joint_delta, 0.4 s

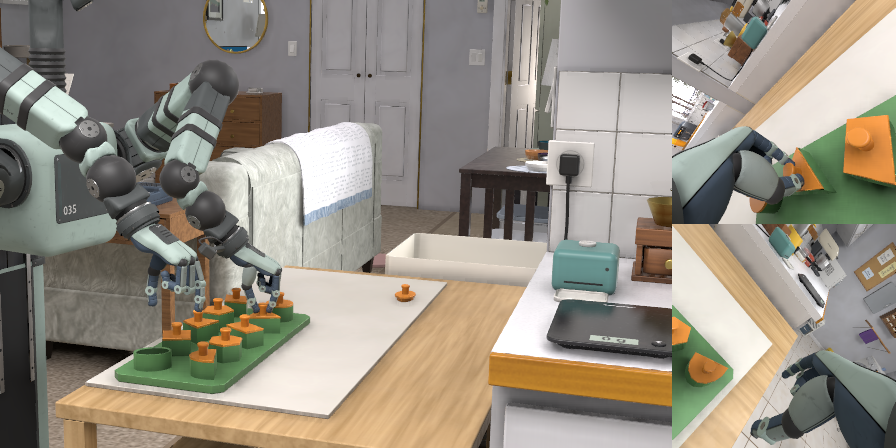R joints 153 30 11 113 18 -4 -30, 531 -259 918, 0 0 -100, 99 15 0, 42, tips 12 2 105, 12 76 106, 6 36 62, -8 34 55. L joints 126 -8 48 109 68 2 50, 480 71 826, 2 4 -100, -84 -55 -4, 4, tips 13 -26 104, 14 -48 106, 6 -38 52, -9 -36 47. Torso joints 626. Base. Camera 1400 -1431 1305, -45 87 -18, 89 46 2

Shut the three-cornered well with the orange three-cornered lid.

R500500500500500500500499t500500500i500500500m500500500r500500500 L502501501501500498500504t500503500i500497500m500500500r500501501 B500500500
